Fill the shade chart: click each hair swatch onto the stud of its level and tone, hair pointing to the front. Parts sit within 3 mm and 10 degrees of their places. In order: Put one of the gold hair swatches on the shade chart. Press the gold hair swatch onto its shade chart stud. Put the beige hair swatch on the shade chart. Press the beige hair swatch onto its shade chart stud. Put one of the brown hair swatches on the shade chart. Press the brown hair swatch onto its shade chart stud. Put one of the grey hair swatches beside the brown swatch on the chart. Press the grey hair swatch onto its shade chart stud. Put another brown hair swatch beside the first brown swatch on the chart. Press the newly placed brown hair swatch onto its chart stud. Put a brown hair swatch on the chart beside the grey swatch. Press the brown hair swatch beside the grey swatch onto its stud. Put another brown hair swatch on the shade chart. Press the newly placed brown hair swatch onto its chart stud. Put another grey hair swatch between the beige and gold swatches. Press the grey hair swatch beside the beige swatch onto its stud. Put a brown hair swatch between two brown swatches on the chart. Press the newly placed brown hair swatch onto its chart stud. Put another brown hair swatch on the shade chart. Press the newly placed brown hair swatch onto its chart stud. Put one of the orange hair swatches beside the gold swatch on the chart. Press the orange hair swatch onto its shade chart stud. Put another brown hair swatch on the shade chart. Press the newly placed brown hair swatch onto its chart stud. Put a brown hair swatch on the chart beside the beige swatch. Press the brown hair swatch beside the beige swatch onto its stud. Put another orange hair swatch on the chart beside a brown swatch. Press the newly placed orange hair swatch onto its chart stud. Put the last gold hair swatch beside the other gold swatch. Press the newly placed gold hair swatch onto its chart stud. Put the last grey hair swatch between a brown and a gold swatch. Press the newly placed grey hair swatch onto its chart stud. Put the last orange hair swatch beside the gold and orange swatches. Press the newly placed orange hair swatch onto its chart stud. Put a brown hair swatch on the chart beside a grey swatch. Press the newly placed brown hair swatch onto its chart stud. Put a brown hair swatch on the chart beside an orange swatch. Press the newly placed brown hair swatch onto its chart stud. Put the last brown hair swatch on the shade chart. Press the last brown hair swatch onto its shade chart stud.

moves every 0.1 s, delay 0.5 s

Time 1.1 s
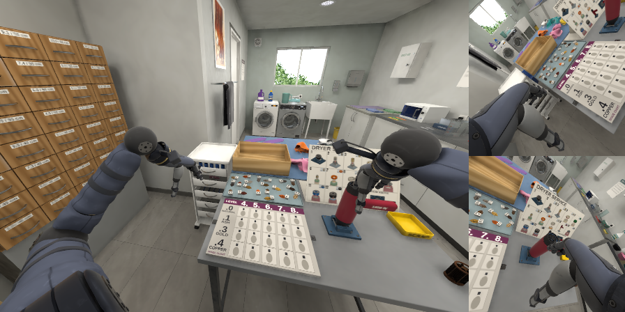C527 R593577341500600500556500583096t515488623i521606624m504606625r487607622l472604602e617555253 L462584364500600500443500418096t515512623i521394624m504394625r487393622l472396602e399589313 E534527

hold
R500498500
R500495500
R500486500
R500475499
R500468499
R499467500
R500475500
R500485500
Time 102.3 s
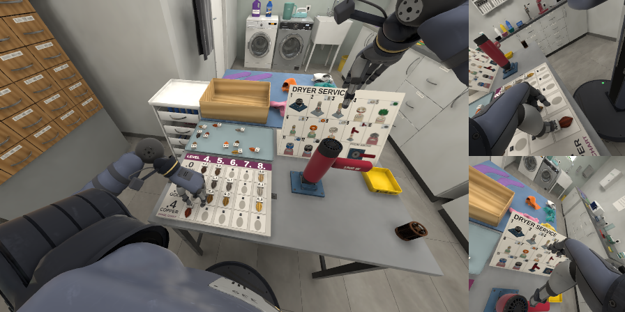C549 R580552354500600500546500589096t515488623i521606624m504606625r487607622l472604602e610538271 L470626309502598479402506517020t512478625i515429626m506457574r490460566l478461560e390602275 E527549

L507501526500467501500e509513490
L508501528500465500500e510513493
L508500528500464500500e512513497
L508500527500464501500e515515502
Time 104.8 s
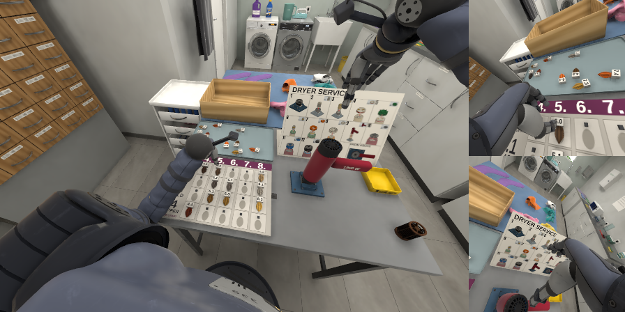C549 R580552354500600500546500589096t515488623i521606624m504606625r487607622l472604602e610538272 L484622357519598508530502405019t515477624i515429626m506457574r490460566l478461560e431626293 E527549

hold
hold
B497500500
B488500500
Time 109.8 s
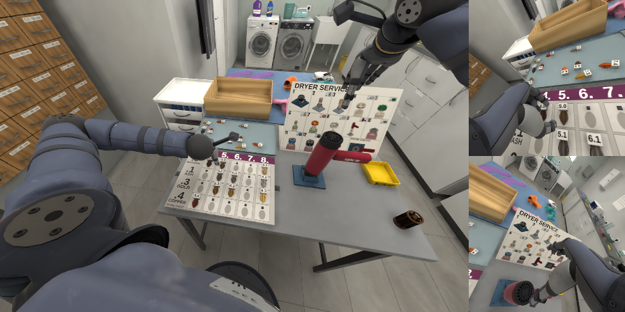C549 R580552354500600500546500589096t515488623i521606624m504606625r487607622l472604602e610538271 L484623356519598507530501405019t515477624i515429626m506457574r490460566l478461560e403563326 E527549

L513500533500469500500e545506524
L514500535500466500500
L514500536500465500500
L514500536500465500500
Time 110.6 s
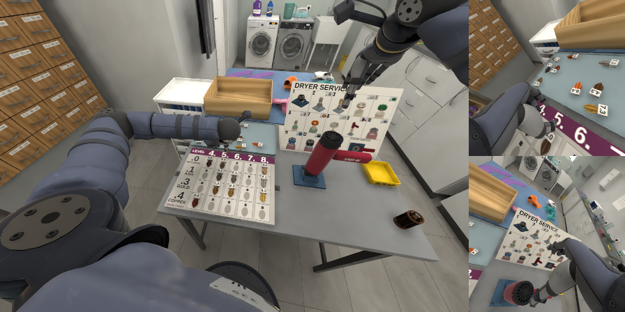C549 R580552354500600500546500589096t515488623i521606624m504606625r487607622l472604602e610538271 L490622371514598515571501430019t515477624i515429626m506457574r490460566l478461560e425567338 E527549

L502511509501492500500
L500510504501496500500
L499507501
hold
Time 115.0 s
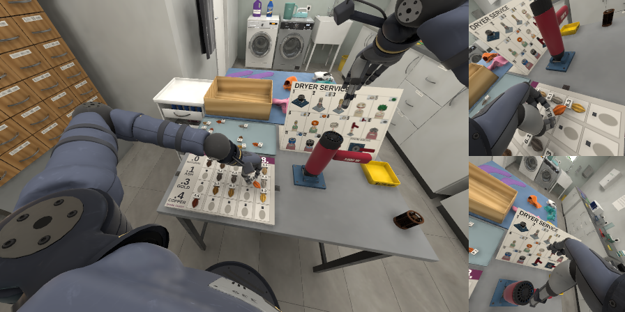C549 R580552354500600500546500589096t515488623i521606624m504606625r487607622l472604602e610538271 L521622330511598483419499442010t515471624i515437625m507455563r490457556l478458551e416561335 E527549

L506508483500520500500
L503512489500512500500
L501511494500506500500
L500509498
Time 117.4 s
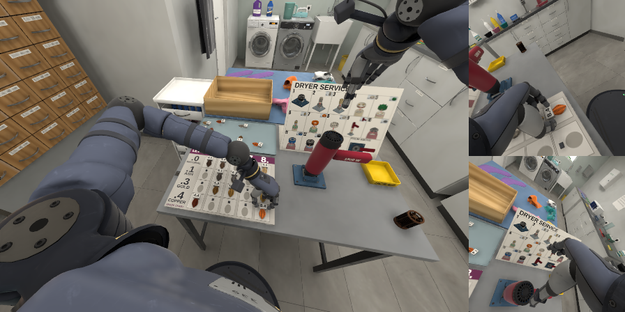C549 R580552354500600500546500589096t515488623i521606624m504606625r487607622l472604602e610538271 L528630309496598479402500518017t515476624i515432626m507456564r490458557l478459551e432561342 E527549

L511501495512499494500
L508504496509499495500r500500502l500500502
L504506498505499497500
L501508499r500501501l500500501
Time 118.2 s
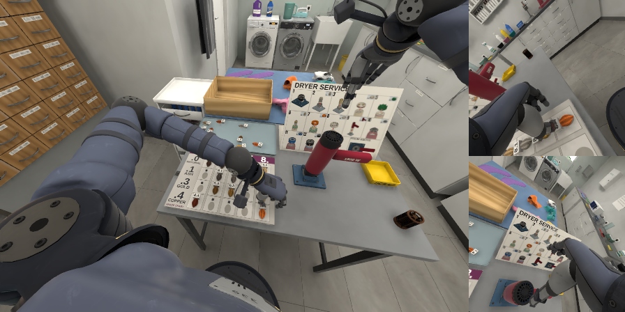C549 R580552354500600500546500589096t515488623i521606624m504606625r487607622l472604602e610538271 L534626307506600498402507517019t515477624i515429626m506456574r490459565l478460558e434561343 E527549

hold
L499518502
Lt502498502
hold
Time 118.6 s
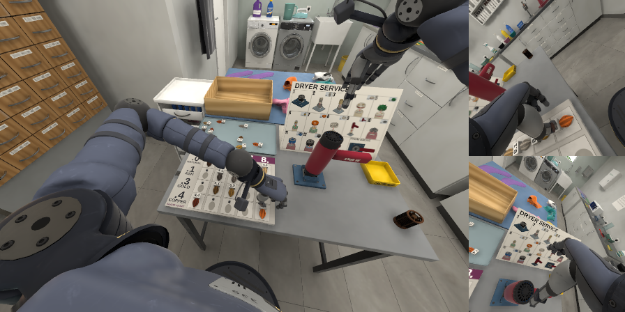C549 R580552354500600500546500589096t515488623i521606624m504606625r487607622l472604602e610538272 L534627308506600500402506517020t514478624i515429626m506456574r490460566l479461559e436563343 E527549

L499517502t502497502
R502502503 L501501502500500500500t502499501i500499500
hold
hold
Lt500501500
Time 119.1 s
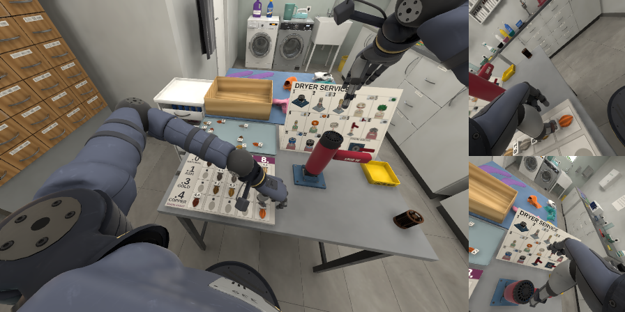C549 R580552354500600500546500589096t515488623i521606624m504606625r487607622l472604602e610538272 L534627308505600500402505517020t514478624i515429626m506456574r490460566l479461560e437563344 E527549

Lt499501499
B500500499
Lt500502499 B500500493
B500500484
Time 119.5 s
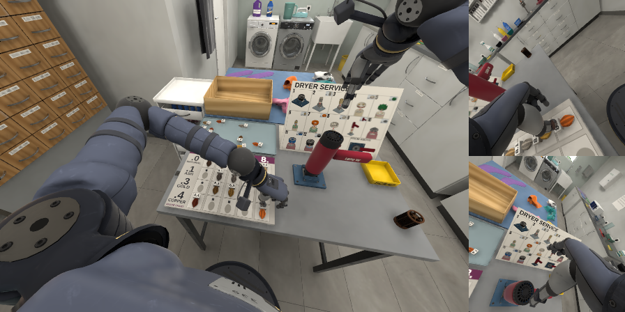C549 R580552354500600500546500589096t515488623i521606624m504606625r487607622l472604602e610538271 L534626307504600500402504517019t516477625i515429626m506456574r490460566l479461560e437562343 E527549

B500500474
R502500498 L502502499 B500500466
B500500458
L501500500 B500500450
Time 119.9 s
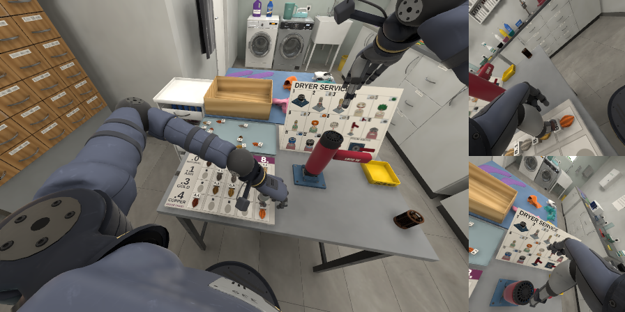C549 R580552354500600500546500589096t515488623i521606624m504606625r487607622l472604602e610538271 L534627308505600500402505517019t515477624i515428626m506456574r490460566l479461560e436562343 E527549

R501500500 B500500444
R501500499 B500500438
B500500433
B500500428
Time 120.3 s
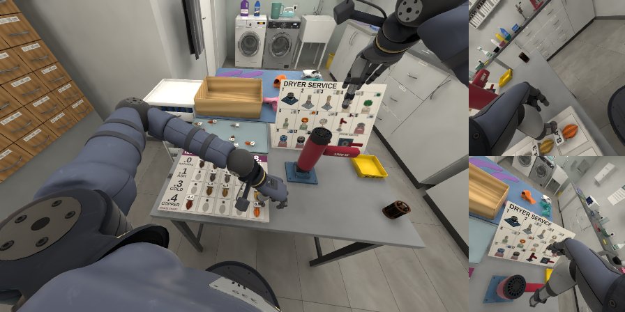C549 R580552354500600500546500589096t515488623i521606624m504606625r487607622l472604602e610538271 L535627307505600500402505517022t515479624i515428626m506456574r490460566l479461560e437563343 E527549

B500500424
B500500421
L500500499 B500500420
B500500419
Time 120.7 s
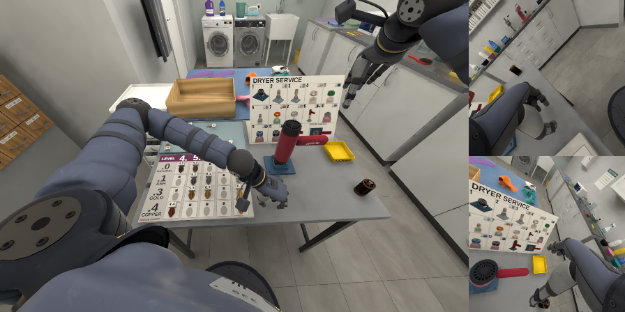C549 R580552354500600500546500589096t515488623i521606624m504606625r487607622l472604602e610538271 L535627307505600500402505517021t515479624i515428626m506456574r490460566l479461560e436563343 E527549

B500500419
B500500421
B500500423
B500500426
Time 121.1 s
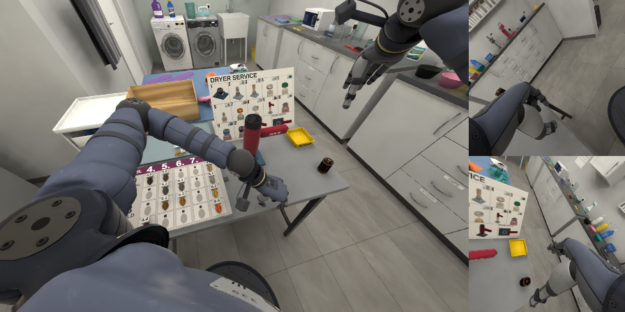C549 R580552353500600500546500589096t515488623i521606624m504606625r487607622l472604602e610538271 L534627307505600500402505517021t515479624i515428626m506456574r490460566l479461560e436563343 E527549

B500500431
B500500436
B500500442
B500500448
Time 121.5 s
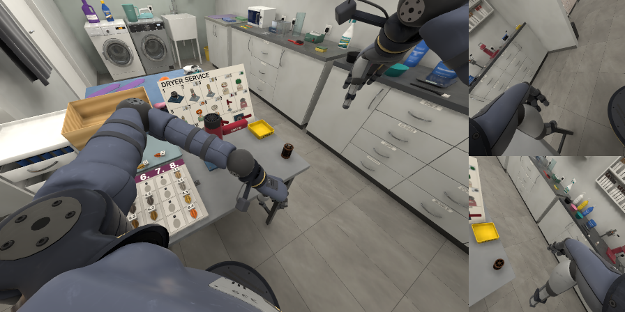C549 R580552353500600500546500589096t515488623i521606624m504606625r487607622l472604602e610538271 L534627307505600500402505517021t515479624i515428626m506456574r490460566l479461560e436563343 E527549

B500500456
R499500500 B500500464
B500500472
R498500501 L499500501 B500500480
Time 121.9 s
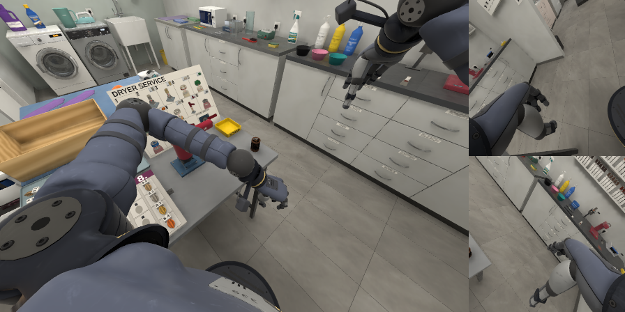C549 R580552354500600500546500589096t515488623i521606624m504606625r487607622l472604602e611538268 L534627307505600500402505517021t515479624i515428626m506456574r490460566l479461560e439563344 E527549

B500500489
B498500497
L499500500 B489500500
B476500501
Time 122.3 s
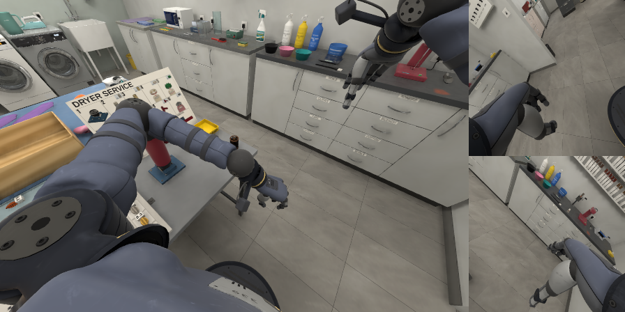C549 R580552354500600500546500589096t515488623i521606624m504606625r487607622l472604602e610538271 L534627307505600500402505517021t515479624i515428626m506456574r490460566l479461560e436563343 E527549

R497497496 B463500500
B453500500
B445500500
B440500500
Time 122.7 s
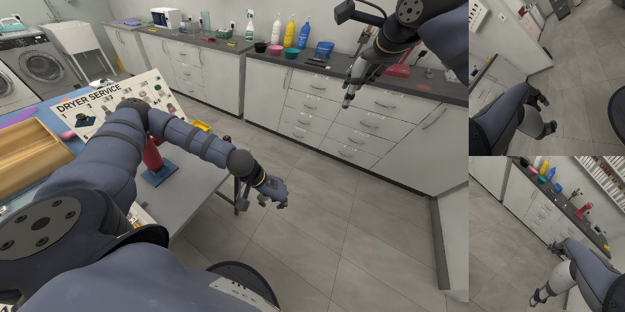C549 R580552354500600500546500589096t515488623i521606624m504606625r487607622l472604602e610538271 L534627307505600500402505517021t515479624i515428626m506456574r490460566l479461560e436563343 E527549

B439500500
B440500499
B444500499
B451500500
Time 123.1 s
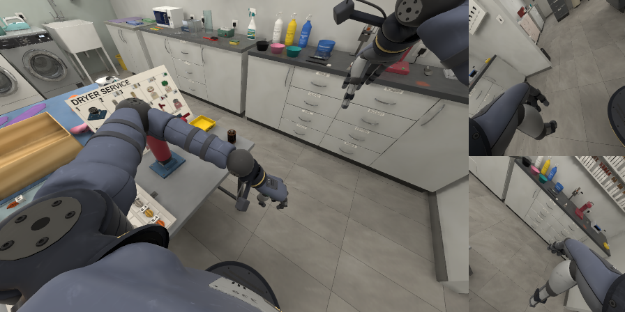C549 R580552354500600500546500589096t515488623i521606624m504606625r487607622l472604602e610538271 L534627307505600500402505517021t515479624i515428626m506456574r490460566l479461560e436563342 E527549

B461500500
R502502503 B472500500
B485500500
L501501502 B496500501
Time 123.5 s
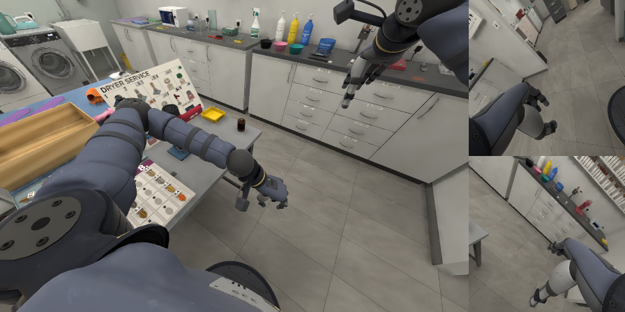C549 R580552354500600500546500589096t515488623i521606624m504606625r487607622l472604602e608538268 L534627308505600500402505517021t515479624i515428626m506456574r490460566l479461560e435563340 E527549

B501500505
B501500511
B500500517
B500500523
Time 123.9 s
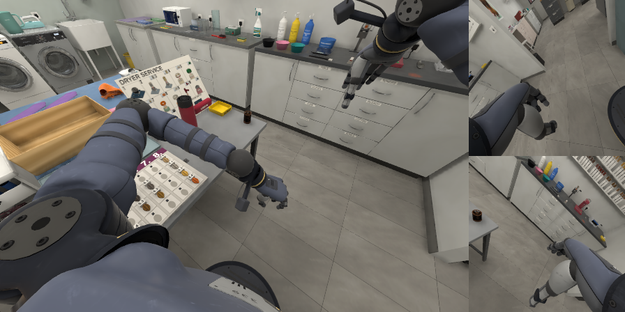C549 R580552354500600500546500589096t515488623i521606624m504606625r487607622l472604602e610538272 L535627308505600500402505517021t515479624i515428626m506456574r490460566l479461560e437563344 E528549

R498499499 B500500529
R499500501 B500500534
B500500538
L499500500 B500500543
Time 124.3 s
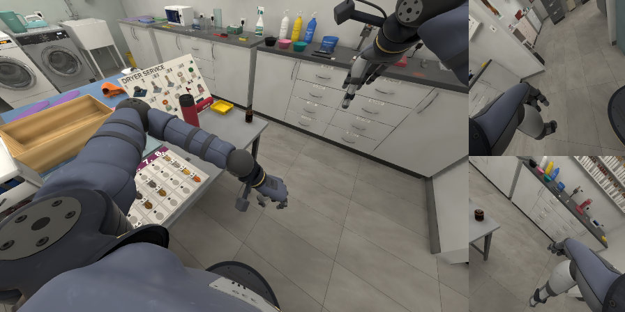C549 R580552354500600500546500589096t515488623i521606624m504606625r487607622l472604602e609538271 L534627307505600500402505517021t515479624i515428626m506456574r490460566l479461560e435563342 E527549

B500500548
B500500553
R499500501 B500500558
L499500501 B500500562
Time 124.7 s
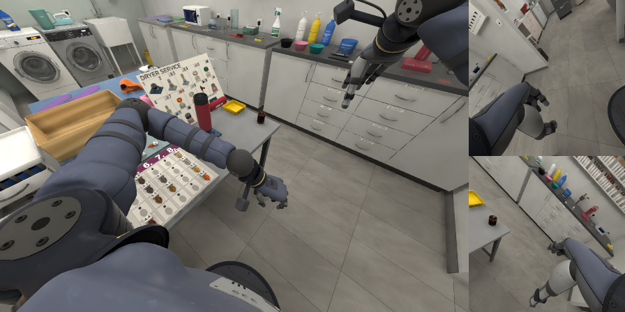C549 R580552354500600500546500589096t515488623i521606624m504606625r487607622l472604602e609538273 L534627308505600500402505517021t515479624i515428626m506456574r490460566l479461560e434563342 E527549

R499500500 B500500565
B500500568
B500500572
B500500575
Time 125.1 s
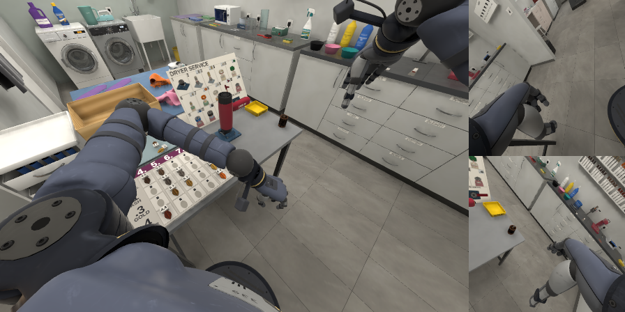C549 R580552354500600500546500589096t515488623i521606624m504606625r487607622l472604602e610538271 L534627308505600500402505517021t515479624i515428626m506456574r490460566l479461560e436563343 E527549

B500500577
R499500500 B500500579
B500500582
B500500583
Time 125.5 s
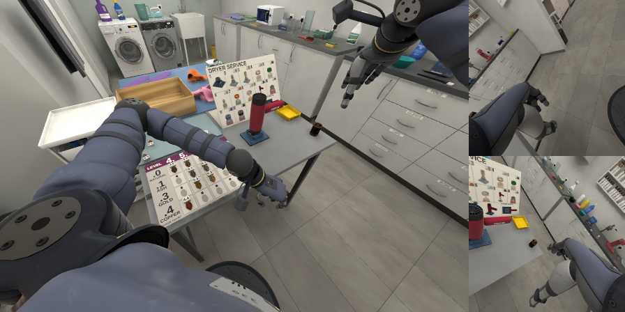C549 R579552354500600500546500589096t515488623i521606624m504606625r487607622l472604602e609538271 L534627308505600500402505517021t515479624i515428626m506456574r490460566l479461560e435563342 E527549

B500500584
B500500585
B500500585
B500500585
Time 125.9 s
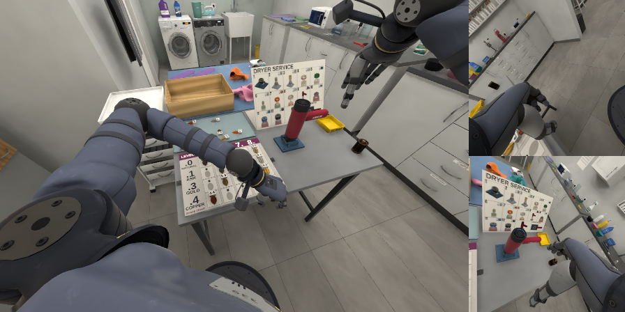C549 R579552354500600500546500589096t515488623i521606624m504606625r487607622l472604602e609538271 L534627308505600500402505517021t515479624i515428626m506456574r490460566l479461560e435563342 E527549

B500500584
B500500584
B500500582
B500500581
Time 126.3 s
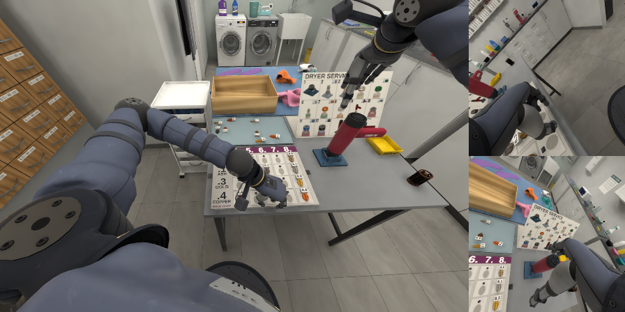C549 R579552354500600500546500589096t515488623i521606624m504606625r487607622l472604602e608538275 L534627308505600500402505517021t515479624i515428626m506456574r490460566l479461560e431563340 E527549

B500500578
B500500576
B500500573
B500500570
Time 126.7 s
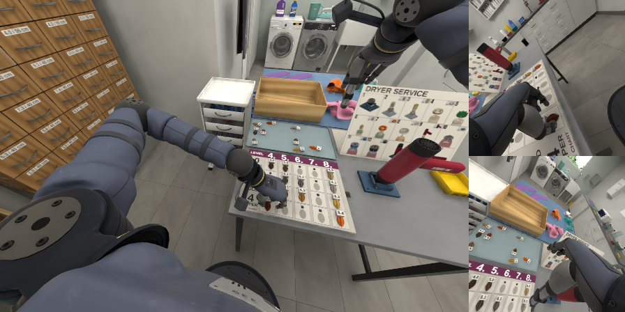C549 R579552354500600500546500589096t515488623i521606624m504606625r487607622l472604602e609538271 L534627308505600500402505517021t515479624i515428626m506456574r490460566l479461560e435563342 E527549

B500500567
B500500563
B500500559
R501499499 B500500554
